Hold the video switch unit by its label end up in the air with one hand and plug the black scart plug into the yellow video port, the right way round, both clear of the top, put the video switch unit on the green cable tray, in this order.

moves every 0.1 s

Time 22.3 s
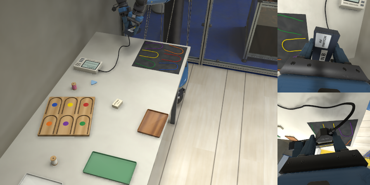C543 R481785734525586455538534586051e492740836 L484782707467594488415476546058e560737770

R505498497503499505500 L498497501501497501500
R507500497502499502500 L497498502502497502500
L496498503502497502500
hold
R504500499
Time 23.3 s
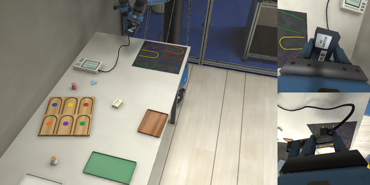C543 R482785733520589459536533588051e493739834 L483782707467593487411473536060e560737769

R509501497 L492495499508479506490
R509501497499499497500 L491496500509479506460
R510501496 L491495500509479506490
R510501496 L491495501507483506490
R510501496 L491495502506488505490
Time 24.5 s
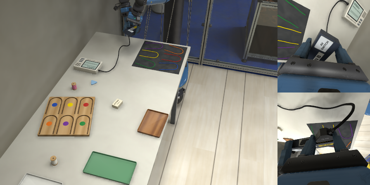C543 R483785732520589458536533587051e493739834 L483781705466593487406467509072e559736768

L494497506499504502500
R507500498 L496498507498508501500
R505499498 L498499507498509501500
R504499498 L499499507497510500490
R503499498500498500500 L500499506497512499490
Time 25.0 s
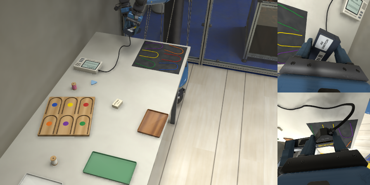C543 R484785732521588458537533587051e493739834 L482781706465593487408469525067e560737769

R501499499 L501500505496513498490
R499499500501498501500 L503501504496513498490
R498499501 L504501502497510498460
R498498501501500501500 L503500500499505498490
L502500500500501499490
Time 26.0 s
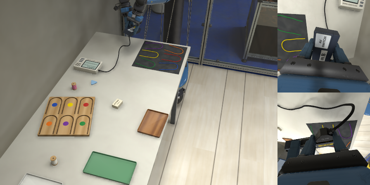C543 R483785732520589459535532588051e493739833 L483781707466593488415475546058e560737770

R500499500500500500500 L500499501500500500500
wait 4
R499499501 L502500500500501499500
L503500499499502499500
R498499501
R498499502
hold
hold
R499499501 L502500500500501499500
R500500501500500500519 L501500500500500500500
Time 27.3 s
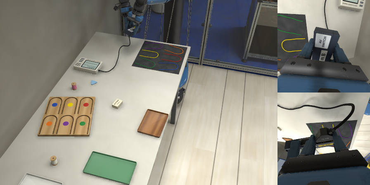C543 R483785732521589459535532588051e493739833 L483781707466593488415475546058e560737770

L500499500
hold
hold
hold
L500499501501500500500
R500497501
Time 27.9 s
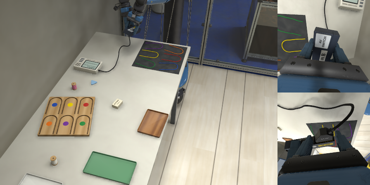C543 R483785733521589459535532588070e493739834 L483781707466593487415475546058e560737770

R498487506
R494478513500502500500
R486481527502512500500
R479492540503523499500
R475504548502531498500
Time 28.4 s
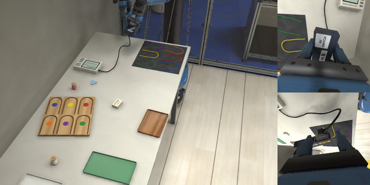C543 R479778741516589458546531583070e494742843 L483782707466593488415475546058e560737770

R473512551501536498500 L499497502
R473515552500538497500 L491490501499500499500
R473516551498538497500 L481482500497501498500
R472516550496538497500 L470473500495501496500
R473515549494538496500 L462466501493500496500
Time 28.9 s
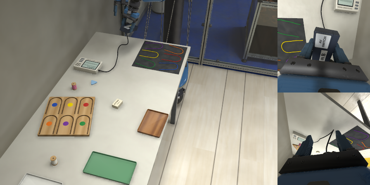C543 R464785769491589455590527534070e504743869 L477776707468593484415479548058e554734768

R475514547493536496500 L456461501492499496500
R477512544492534496500 L456461501493499495500
R480510537492529497500 L457461501494498496500
R484508530492524497500 L461464501494497497500
R489507523494519498500 L466469500495498497500
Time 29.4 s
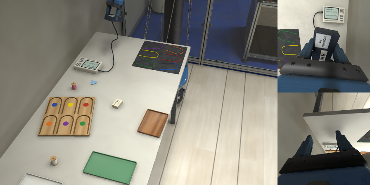C543 R451791791469584455594519472070e517739883 L454756707477593470412493547058e532721764

R492505517495514498500 L472474500496498498500
R496502509497507499500 L478479500497498499500
R499500503 L484484501498499499500
L492491501
L498497501500500500500
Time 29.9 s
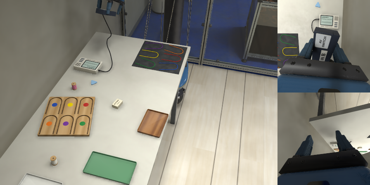C543 R448793798464582455588514455070e521738885 L441745707481591463411500545058e522711763

hold
hold
hold
hold
B498503499
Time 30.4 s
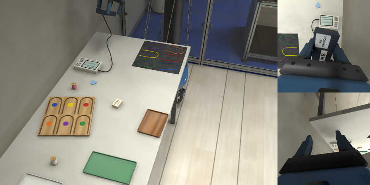C543 R448793797464582455588515455070e520738885 L441745707481591463411500545058e522711763

B495508497
B492513494
B489518491
B486524489
B483528488
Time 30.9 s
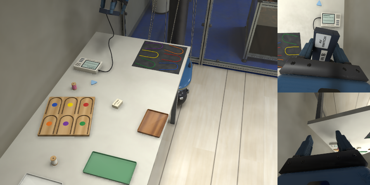C543 R458793799463582457587514453070e531738885 L448745709480591463412500548058e529711763

B480532486
B478536484
L501498501 B476540482
B475542480
B473544480
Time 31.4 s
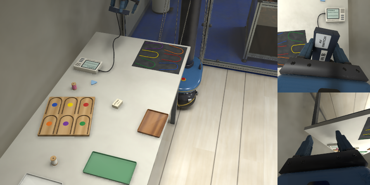C543 R480793802460582459583515447070e557738883 L463745713477591465415500553058e548711761

B472546480
B472547479
B472547478
B472546479
B473545480
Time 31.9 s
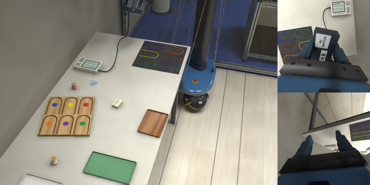C543 R507793804456582463579515440070e590738878 L483745716475591466420500560058e571711757

B475543480
B475541481
B477538483
B479535485
B481531486
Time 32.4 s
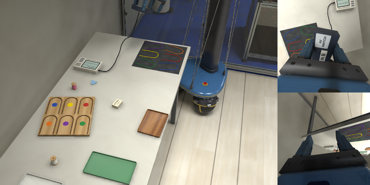C543 R529793803454582466575515435070e618738871 L500745717472591468424500565058e590711753

B484526488
B487521490
B490516492
B493511495
B497505498
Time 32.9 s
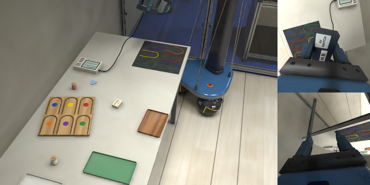C543 R539793803453582467573515433070e631738868 L507745718471590469426500567058e599711750

B499504499
B501508498
B502516496
B502525493
B502533491
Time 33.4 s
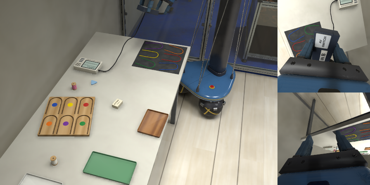C543 R542793798453582467572514432070e636738862 L508745714471591469427500568058e602711745

B503540490
B505546489
B505551487
B505556485
B506560484
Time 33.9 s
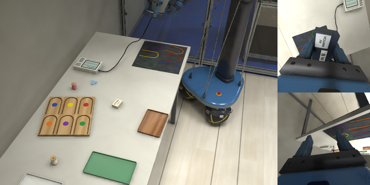C543 R555793779451582470568514428070e651738840 L518745696470591471431500572058e612711724

B507563483
B506564483
B506565483
B506565483
B506564484
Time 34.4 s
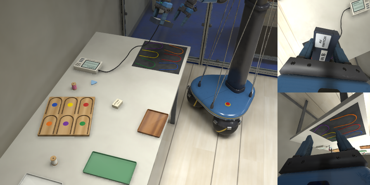C543 R569793756449582473564515424070e670738809 L527745676468591473435500576058e623711696

B506561484
B506557485
B505553486
B505548488
B504542489
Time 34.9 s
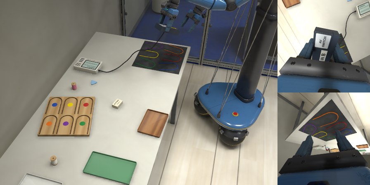C543 R582793732448582476559515421070e684738781 L535745654466591475440499580058e632711671

B503535491
B502528493
B502520495
B501511497
hold
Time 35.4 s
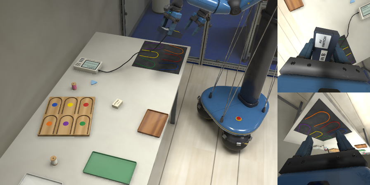C543 R586793723447582477558515420070e690738769 L537745647466591476441499581058e635711660

B501502499
B503506497
B506511495
B508514494
B510518492
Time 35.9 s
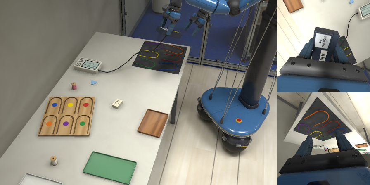C543 R585793721447582478556514419070e690738764 L536745645465591476443500582058e634711656

B512522490
B514526489
B515528487
B517532485
B520535484
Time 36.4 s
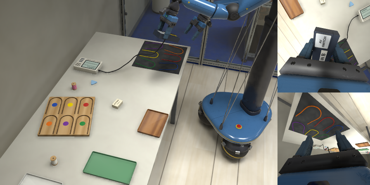C543 R584793709446582480552514416070e691738748 L531745636464591478447500585058e630711643

B522539483
B523542482
B525545480
B527547479
B528549477
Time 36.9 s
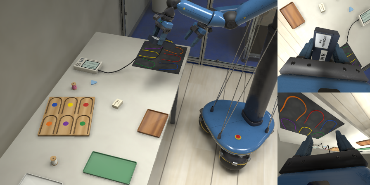C543 R581793689445582485546515412070e690738722 L522745620463591481453500588058e621711621

B529552476
B531554475
B532556475
B533558474
B534560473
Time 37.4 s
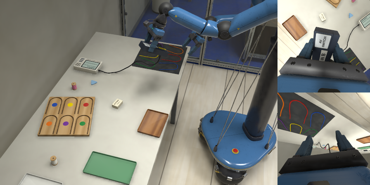C543 R574793666443582490537515408070e687738688 L509745603461591485462500593058e608711595

B535561472
B535562472
B536563472
B537564471
B537564471
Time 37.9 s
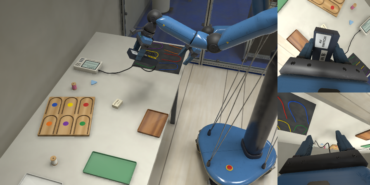C543 R565793641443582497527515405070e679738650 L493745585460591489473499596058e590711566

B537565471
B537565471
B537564470
B536564471
B536564471
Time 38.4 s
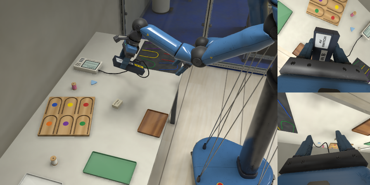C543 R552793616443582503516515402070e666738613 L474745569459591494484499599058e569711539

B536563472
B535561472
B534560473
L500499500499500500500 B533559473
B532557474
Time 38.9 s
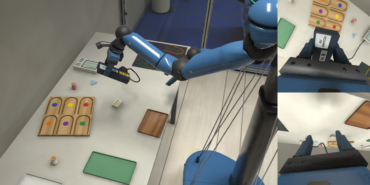C543 R537793594443582509505515401070e651738578 L455745555458591498494500600058e546711515

L501499501 B531555475
B530553476
B529551477
B527548478
B526545480
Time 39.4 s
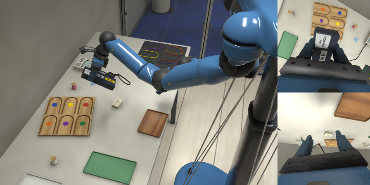C543 R523793577444582514497515401070e634738551 L438745546458591501503500600058e525711498

B524543481
B522540482
B520536483
B519533485
B517530487
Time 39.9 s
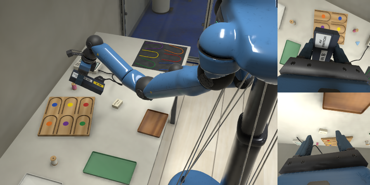C543 R512793565445582518490515402070e621738531 L425745540458591504509500600058e508711486

B514527488
B512523490
B510519492
B509515493
B506512494
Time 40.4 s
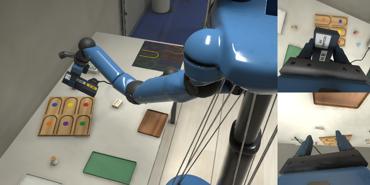C543 R506793559446582520487515402070e613738521 L418745537458591505513500599058e498711479

B504508496
hold
hold
hold
hold
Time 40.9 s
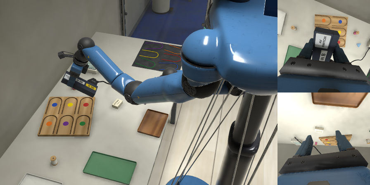C543 R505793559446582520486515402070e611738519 L417745537458591505513500599058e496711478

hold
hold
R499500497500499500483
R498501486500497500500
R496503473501494499465
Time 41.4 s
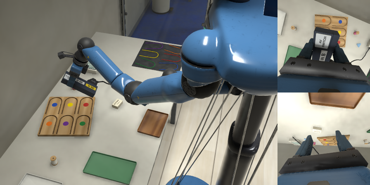C543 R504793555446582518490515402069e612738520 L417745537458591505513500599058e496711478

R493505458501490499500
R490506447501488499460
R489508440500487499470
R488509438499487499467
R488510437498489500500
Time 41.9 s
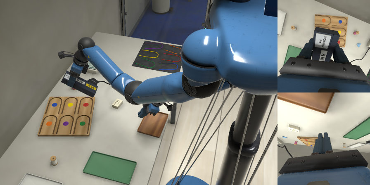C543 R499797528445583508510516402004e610739534 L417745537458591505513500599058e496711478

R488512437497490500500
R489513437496492500500
R489513438495494500500
R490514441494496500500
R490514444493497500500
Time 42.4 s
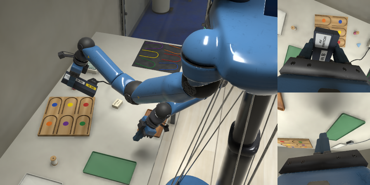C543 R493805492444583495522509403000e594742538 L417745537458591505513500599058e496711478

R491512452493498500500
R493511460494499500500
R495509469495500500500
R496505477496500500500
R498502487
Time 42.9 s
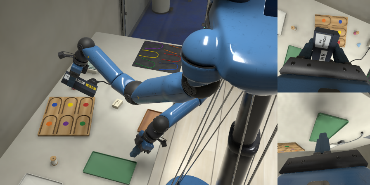C543 R489810474444582487523501403000e583744531 L417745537458591505513500599058e496711478

hold
hold
hold
hold
R495514497501497497500
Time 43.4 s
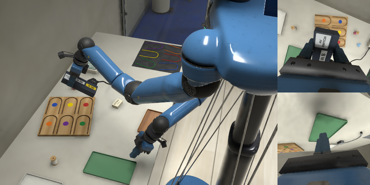C543 R489811473444582487524500403000e582744531 L417745537458591505513500599058e496711478

R490528494502493494500
R488533493502492493500
R490531493502492494500
R493522496501494495500
R497513501501497497500
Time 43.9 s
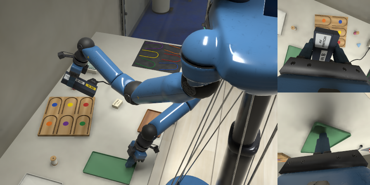C543 R484826470456588483536500407000e571743523 L417745537458591505513500599058e496711478

R501506508
R505501513
R506501518
R505501521
R504501522
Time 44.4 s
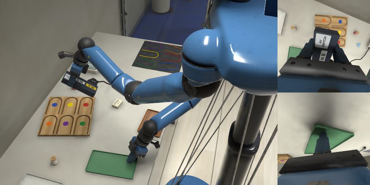C543 R485827478456588483537500407000e574743526 L417745537458591505513500599058e496711478

R504501521
R504501519
R504501516500500500500
R503501511
R502499506 L501500499
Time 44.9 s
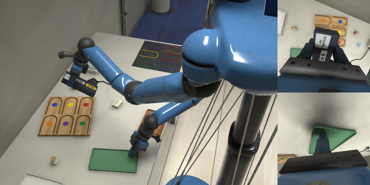C543 R487827487456588482537500407000e579744529 L417745537458591505513500599058e496711478

R501489504 L505508491500498497500
R501478504 L510518482501496494500
R505473517501503501500 L516528473502495491500
R509473533502507501500 L520536467502494490500
R513476546503510502500 L522541463501493489500
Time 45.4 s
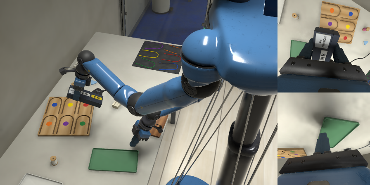C543 R490815498454588487530502405000e587743533 L424759524470595505504496600058e500719471

R515478555503512503524 L522544463500492488500
R516479559501515504500 L521545465500492488500
R516480558500517504540 L520546466501492489500
R515481555499519504540 L519547466500493489500
R514482552498519504540 L519548467500493489500
